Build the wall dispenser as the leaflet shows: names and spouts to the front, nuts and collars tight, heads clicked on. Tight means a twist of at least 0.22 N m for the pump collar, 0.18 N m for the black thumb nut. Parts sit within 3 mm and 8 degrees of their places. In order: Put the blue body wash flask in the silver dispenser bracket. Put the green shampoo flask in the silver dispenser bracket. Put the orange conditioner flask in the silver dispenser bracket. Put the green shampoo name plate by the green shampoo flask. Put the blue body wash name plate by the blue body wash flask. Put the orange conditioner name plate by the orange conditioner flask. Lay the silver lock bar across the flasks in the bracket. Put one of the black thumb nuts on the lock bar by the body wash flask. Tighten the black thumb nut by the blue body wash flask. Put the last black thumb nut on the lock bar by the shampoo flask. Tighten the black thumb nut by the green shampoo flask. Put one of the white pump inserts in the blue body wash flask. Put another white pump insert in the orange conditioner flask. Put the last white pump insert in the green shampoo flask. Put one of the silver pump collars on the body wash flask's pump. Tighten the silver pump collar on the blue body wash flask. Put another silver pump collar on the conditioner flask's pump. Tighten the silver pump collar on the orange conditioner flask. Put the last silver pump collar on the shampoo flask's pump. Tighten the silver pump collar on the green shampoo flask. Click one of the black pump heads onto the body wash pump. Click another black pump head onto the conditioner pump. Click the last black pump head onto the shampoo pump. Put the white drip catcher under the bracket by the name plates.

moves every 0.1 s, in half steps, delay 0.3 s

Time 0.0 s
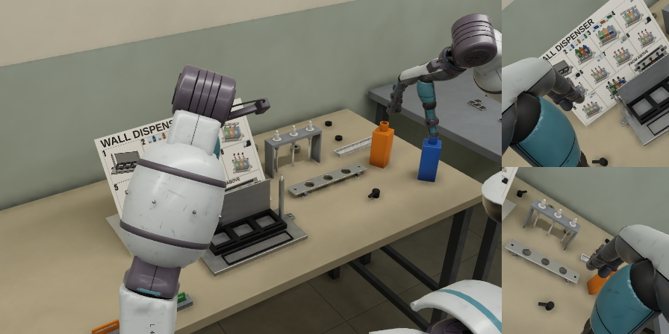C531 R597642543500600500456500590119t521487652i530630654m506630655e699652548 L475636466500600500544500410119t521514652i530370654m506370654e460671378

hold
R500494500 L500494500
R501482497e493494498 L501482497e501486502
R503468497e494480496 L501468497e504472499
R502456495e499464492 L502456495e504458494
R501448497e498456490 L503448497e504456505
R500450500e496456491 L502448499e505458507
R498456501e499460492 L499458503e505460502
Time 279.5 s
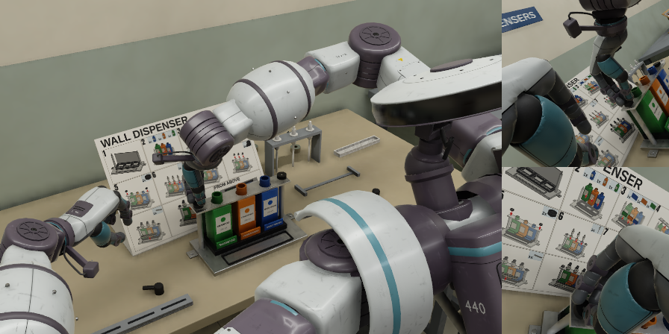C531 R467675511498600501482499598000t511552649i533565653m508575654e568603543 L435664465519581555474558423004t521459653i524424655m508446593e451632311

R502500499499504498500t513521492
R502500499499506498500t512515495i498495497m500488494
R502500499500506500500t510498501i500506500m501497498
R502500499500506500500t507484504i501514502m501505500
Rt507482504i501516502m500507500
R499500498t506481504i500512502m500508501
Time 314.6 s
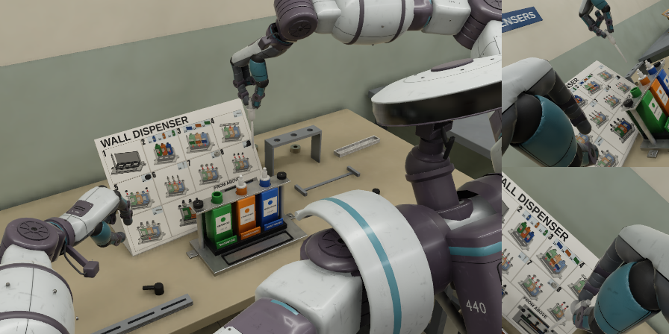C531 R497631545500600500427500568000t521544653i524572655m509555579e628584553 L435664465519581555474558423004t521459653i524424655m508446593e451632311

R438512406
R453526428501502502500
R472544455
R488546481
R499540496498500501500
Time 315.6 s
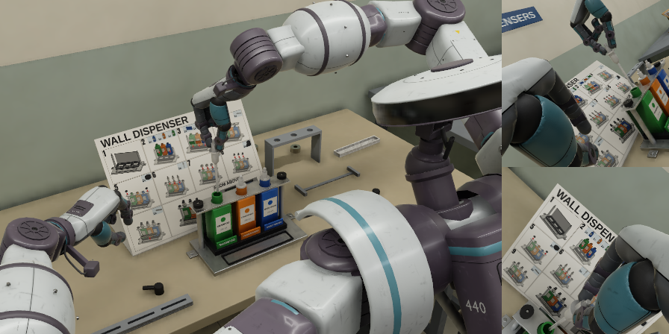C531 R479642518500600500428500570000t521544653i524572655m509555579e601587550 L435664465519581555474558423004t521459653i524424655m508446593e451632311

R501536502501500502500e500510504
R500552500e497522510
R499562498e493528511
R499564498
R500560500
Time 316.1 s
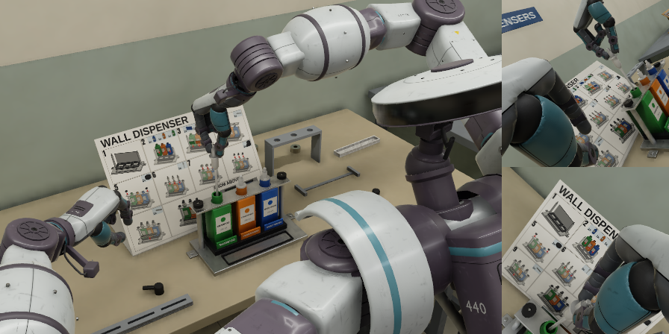C531 R479648518499600500428499570000t521544653i524572655m509555579e601589551 L435664465519581555474558423004t521459653i524424655m508446593e451632311

R502554499
R502548499e494522507
R500540500501500502500e495516504
R499534498e495516504
R500530500e495516504
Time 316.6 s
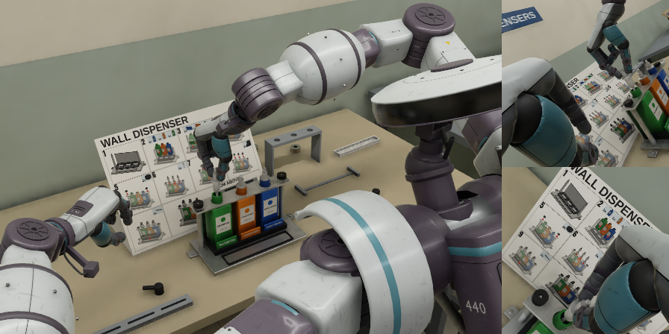C531 R479664518499600500428500570000t521544653i524572655m509555579e599596554 L435664465519581555474558423004t521459653i524424655m508446593e451632311

R500524500
R500514500
hold
hold
R500500500500502500500t502509498i502492498m500501500
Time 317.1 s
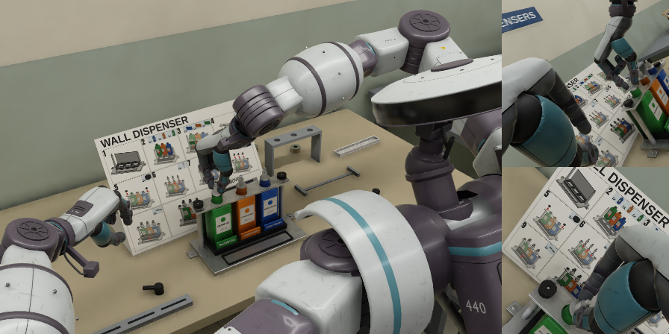C531 R479671518499600500428499570000t521544653i524572655m509555579e598600555 L435664465519581555474558423004t521459653i524424655m508446593e451632311

R500500500500506500500t500503499i500497499m500501500
R500500500500506500500t500499500i500501500m500499500
R500500500500504500500m500499500
R500500500500504500500t500499500
R500496500t500499500i500501500
R500480500500496500500t500497500i499503500
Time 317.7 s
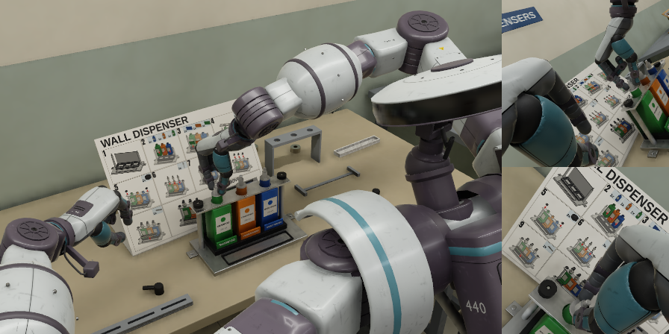C531 R479671518499600500431499572002t521542653i524573655m509555579e597600554 L435664465519581555474558423004t521459653i524424655m508446593e451632311

R500460500500490500500t500493500i499507500m500500502
R501434502500490500500t501491500i499510500m500499505e519468493
R505418507499494498500t501490500i499511500m500499510e524454489
R517420534499492498500t500490500i498510500
R534434566500488500500i499506500m499501508
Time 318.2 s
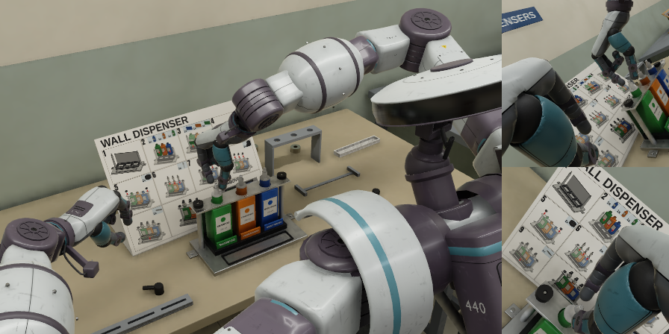C531 R479663518499600500428499569011t521536653i523580655m509554581e599596554 L435664465519581555474558423004t521459653i524424655m508446593e451632311

R549462595500488500500m499500503
R556486609500490500500i500501500m500500503e595522519
R557500611497490499500m500500502e592528516
R556500609499490498500e589532513
R556502609500490500500e583532509
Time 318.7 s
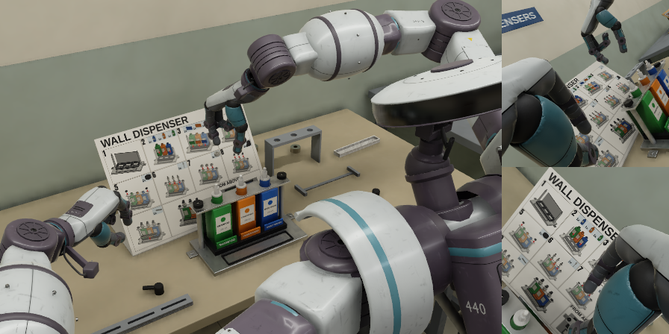C531 R489649536499600501422499562025t521526653i522590655m508554591e618595557 L435664465519581555474558423004t521459653i524424655m508446593e451632311

R556500609500490500500
R556502609500490500500
R556504609500490500500
R555506610499490498500e551528500
R548510610499490498500e540526500
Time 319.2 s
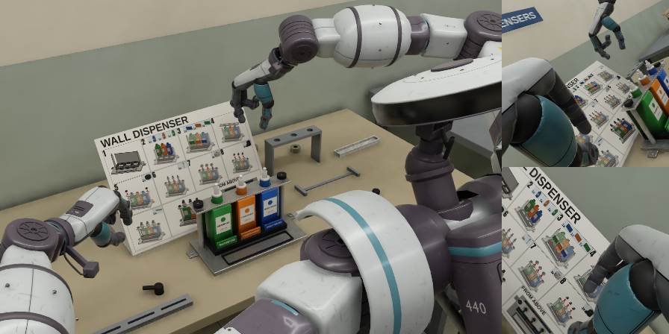C531 R505649569499600500416499554026t521526653i522590655m508554593e640604559 L435664465519581555474558423004t521459653i524424655m508446593e451632310

R535524609500490500500e523536504
R520544608500490500500e501538508
R500566601500490500500
R484578592500490500500
R474586585500490500500
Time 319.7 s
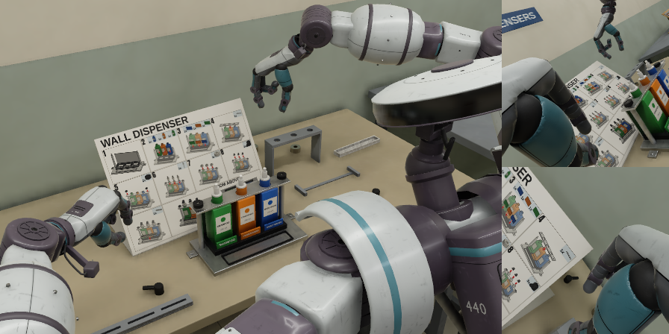C531 R515654595500600499411500546026t521526653i522590655m508554593e648613560 L435664465519581555474558423004t521459653i524424655m508446593e451632311

R469586582500490500500e443552513
R470588580502490499500e438552511
R470590578503490501500e434554508
R468588579501490502500e428554502
R469588576501490502500e417556502
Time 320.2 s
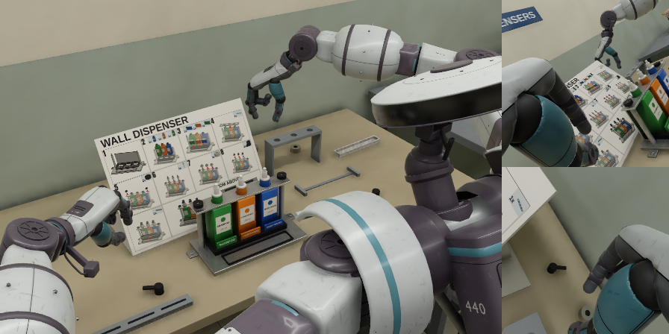C531 R509676619501600499407501537026t521526653i522590655m508554593e634628564 L435664465519582555474558423004t521459653i524424655m508446593e451633311

R473584564503492501500e423554499
R478576549502494499500e433548493
R485556529e455530494
R493540511
R499520503503500501500
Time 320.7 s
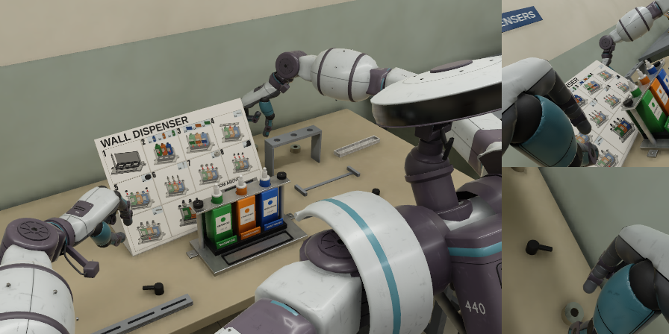C531 R502698639501600499404501529026t521526653i522590655m508554593e614642563 L435664465519582555474558423004t521459653i524424655m508446593e451632311

R498506501
R498500501
hold
hold
R499504498
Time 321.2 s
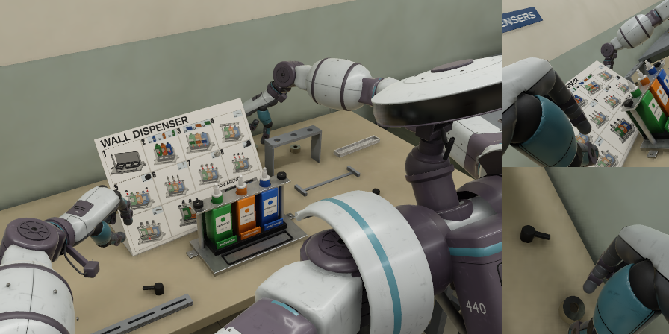C531 R502704640500600500404500529026t521526653i522590655m508554593e611645563 L435664465519581555474558423004t521459653i524424655m508446593e451632311

R497508499
R496512500
R496512500
R497512499
R497510499
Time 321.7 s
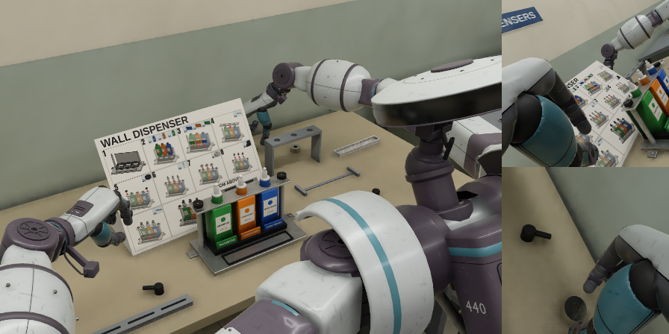C531 R501705640500600500404500529026t521526653i522590655m508554593e611646563 L435664465519581555474558423004t521459653i524424655m508446593e451632311

R497512499
R499512498
R499512498
R499508498
R499506498
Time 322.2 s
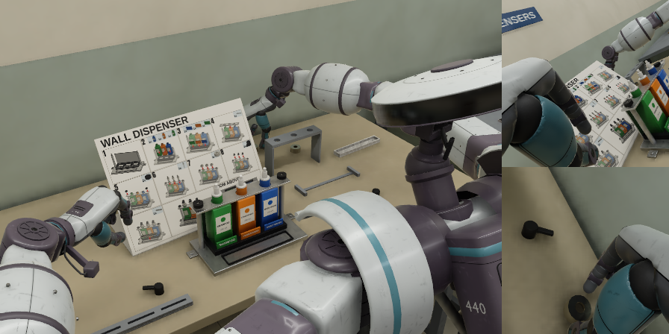C531 R501708640500600500404500529026t521526653i522590655m508554593e610648562 L435664465519581555474558423004t521459653i524424655m508446593e451632311

R500500500
hold
hold
hold
hold
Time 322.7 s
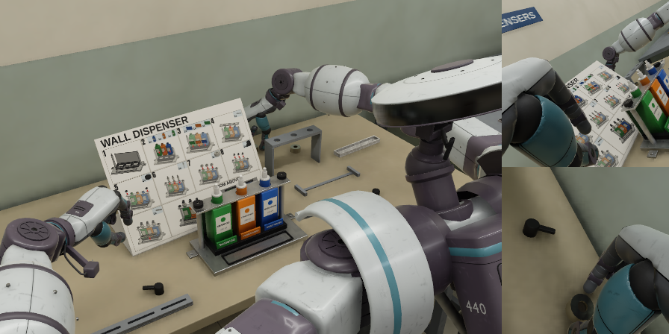C531 R500709640500600500404500529026t521526653i522590655m508554593e610648562 L435664465519581555474558423004t521459653i524424655m508446593e451632311

hold
Rt500504500i500495500
R499500498t500506500i500494500
Ri500494500
Rt500505500i501493500
Rt500505500i501494500
Ri501493500
R500500500t501504499i501495499
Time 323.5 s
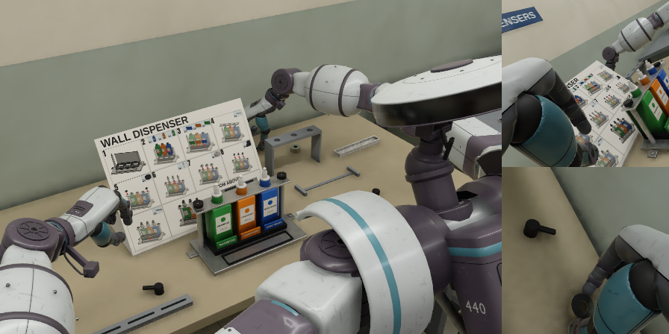C531 R500709640500600500404500529018t521531653i522585655m508554593e610648562 L435664465519581555474558423004t521459653i524424655m508446593e451632311

Rt501508498i501491497m500500497
Rt501512497i501488496m500499496
hold
Rt501513497i502488497m500500496
R500494500m500500496
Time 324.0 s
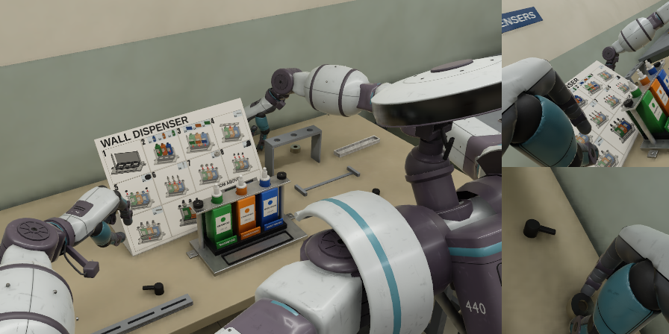C531 R500709640500600500404500529014t521533653i523581655m509554590e610648562 L435664465519581555474558423004t521459653i524424655m508446593e451632311

R500482500m500500496
R500476500m500500496
R500476500
R500484500m500500496
hold
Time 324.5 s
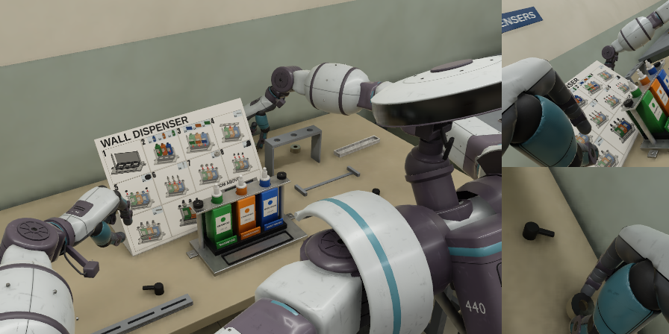C531 R500706640500600500404500529014t521533653i523581655m509554584e611647563 L435664465519581555474558423004t521459653i524424655m508446593e451632311

Rm500501497
hold
hold
R507484491500498500500m500501499
R518468480500494500500
R528446468502490499500
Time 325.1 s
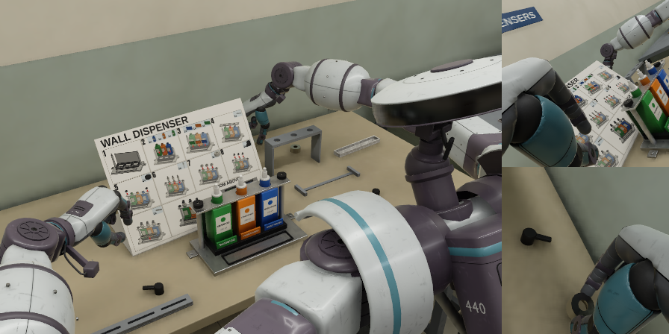C531 R500704640500600500404500529014t521533653i523581655m509555579e611646563 L435664465519581555474558423004t521459653i524424655m508446593e451632311

R536432459500488500500e564464506
R541418450500486500500e574458502
R547412444498484501500e574458502
R547406439498482501500
R549406438497482499500
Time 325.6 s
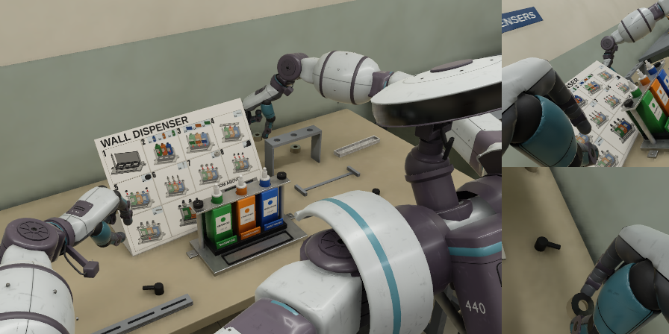C531 R507692632500600501402500521015t521533653i523581655m509555579e626639564 L435664465519581555474558423004t521459653i524424655m508446593e451633311

R547406439497482499500
R547410439497482499500e554464490
R546414429497482499500e550466492
R542422420497480499500e550468490
R535446406497480499500e547482489
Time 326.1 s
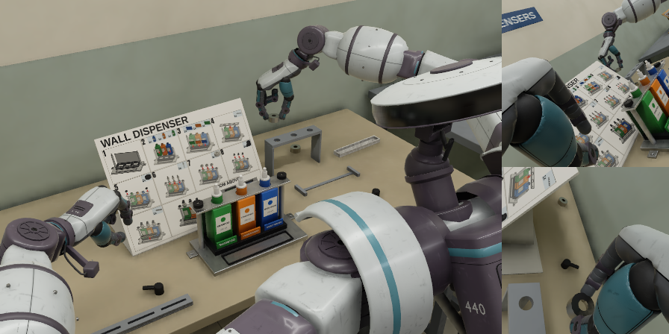C531 R519668615500600501400500505015t521533653i523581655m509555579e643629563 L435664465519581555474558423004t521459653i524424655m508446593e451632311

R522456395498480501500e543482488 Le500496500
R512484384497480499500e531492492
R500502382497482497500e524506495
R484498384497482499500e502498499
R471510385496482500500e486500503
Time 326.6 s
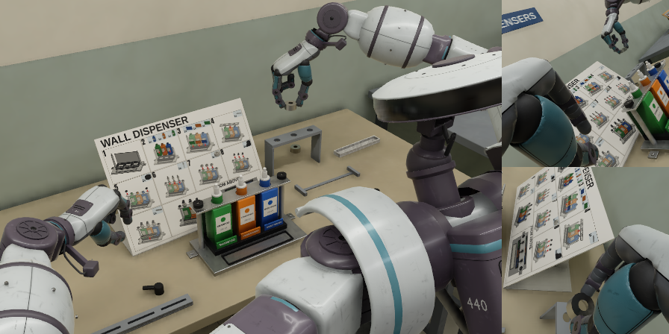C531 R528652590499600502401500488015t521533653i523581655m509555579e656624560 L435664465519581555474558423004t521459653i524424655m508446593e451633311

R455510389496482501500e471498507
R446516392498482501500e455504511
R441518396498480501500e440502512
R441516401498482501500e438500511
R450520412498486501500e443502509
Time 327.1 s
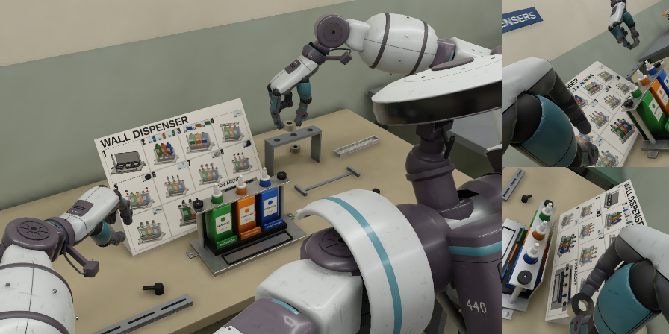C531 R521654559500600501404500472015t521533653i523581655m509555579e652624561 L435664465519581555474558423004t521459653i524424655m508446593e451633311

R460524428498488501500e453508507
R474526454498492501500
R487530477
R496518495t502513497
R500506500
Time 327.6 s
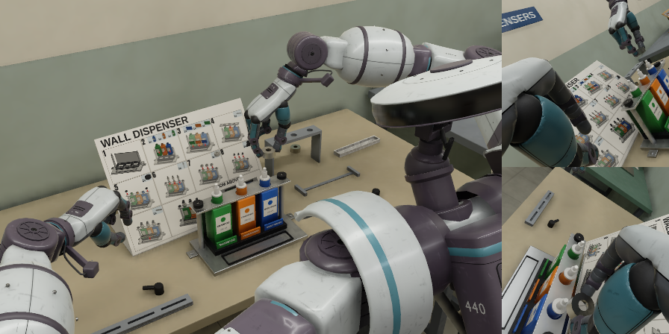C531 R508659536500600501409500458015t521533653i523581655m509555579e638624563 L435664465519581555474558423004t521459653i524424655m508446593e451633311

hold
hold
R500512500
R500526500503498501500
R500530500
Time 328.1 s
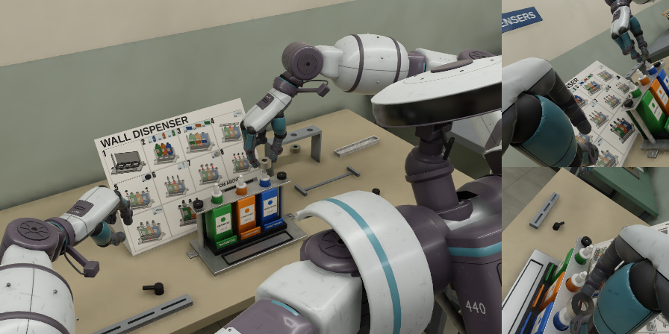C531 R507663534500600500409500458015t522533653i523581655m509555579e638626563 L435664465519581555474558423004t521459653i524424655m508446593e451633311

R500526500
R500516500
hold
R500500500
hold
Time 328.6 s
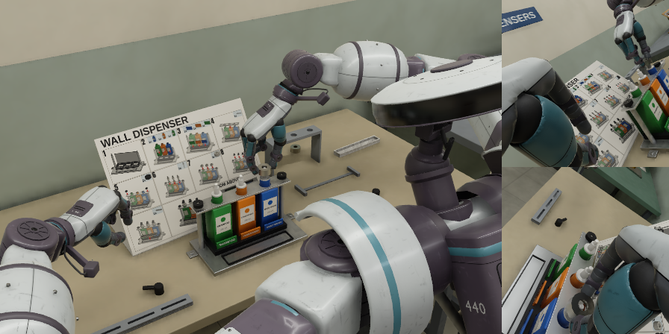C531 R507669534500600501410500457015t522533653i523581655m509555579e638630564 L435664465519581555474558423004t521459653i524424655m508446593e451633311

hold
R500502500499500498500
R501504502499500496500
R501506502499500496500
R500506500e496494500
R500508500
R500508500
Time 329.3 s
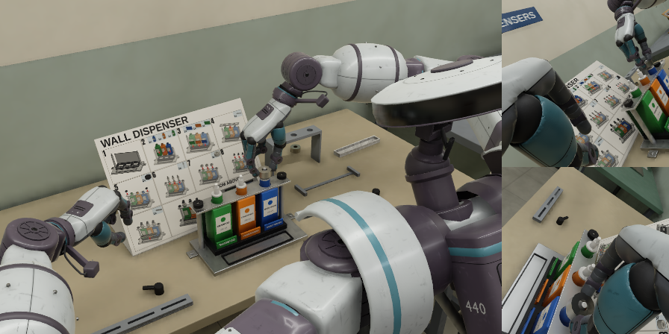C531 R507670535501600501410501457015t522533653i523581655m509555579e638630564 L435664465519581555474558423004t521459653i524424655m508446593e451633311

R500510500
R500508500
R500508500
R500508500
hold
